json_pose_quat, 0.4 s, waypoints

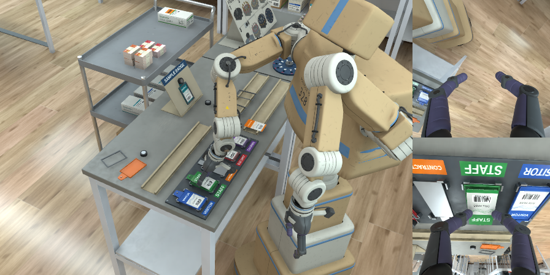R 421 -136 43, 22 -24 -94, 74 67 0, 35, tips 0 -25 146, 0 28 147. L 324 334 225, 0 0 -100, 22 98 0, 53, tips 0 35 146, 0 -35 147. Base. Camera 767 893 1204, -25 -71 -66, -94 33 0
{"right": {"position": [0.421, -0.136, 0.043], "rotation": [0.153, 0.402, 0.900, -0.066], "gripper": 0.035, "thumb": [0.000, -0.025, 0.146], "index": [0.000, 0.028, 0.147]}, "left": {"position": [0.324, 0.334, 0.225], "rotation": [0.001, 0.109, 0.994, -0.001], "gripper": 0.053, "thumb": [0.000, 0.035, 0.146], "index": [0.000, -0.035, 0.147]}, "base": [0.000, 0.000, 0.000]}

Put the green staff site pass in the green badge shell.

{"right": {"position": [0.418, -0.133, 0.037], "rotation": [0.148, 0.402, 0.901, -0.062], "gripper": 0.021, "thumb": [0.000, -0.021, 0.145], "index": [0.000, 0.023, 0.146]}, "left": {"rotation": [0.001, 0.109, 0.994, 0.000]}, "base": [0.000, 0.000, 0.001]}
